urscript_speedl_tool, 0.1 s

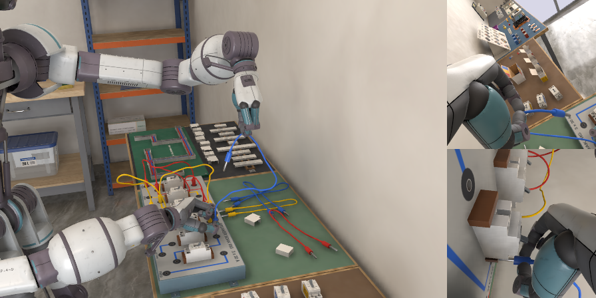R -37 747 1240, 89 42 15, -7 -21 98, 0, tips 23 44 132, 28 70 134, 9 55 80. L 46 467 1222, 1 100 -4, -24 4 97, 0, tips 25 -48 134, 28 -65 135, 9 -56 78. Base. Camera 843, -1 38 92, 100 4 0

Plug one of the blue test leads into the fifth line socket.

speedl(in_tool([0.018, -0.004, 0.012, 0.00, 0.00, 0.00]), a=5) # right
rq_move(254) # right
set_thumb([0.000, 0.000, 0.000]) # right
set_index([0.000, 0.000, 0.000]) # right
set_middle([0.000, 0.000, 0.000]) # right
speedl(in_tool([0.000, 0.000, 0.000, 0.00, 0.00, 0.00]), a=5) # left
rq_move(255) # left
set_thumb([0.000, 0.000, 0.000]) # left
set_index([0.000, 0.000, 0.000]) # left
set_middle([0.000, 0.000, 0.000]) # left
set_base([0.000, 0.000, 0.00])
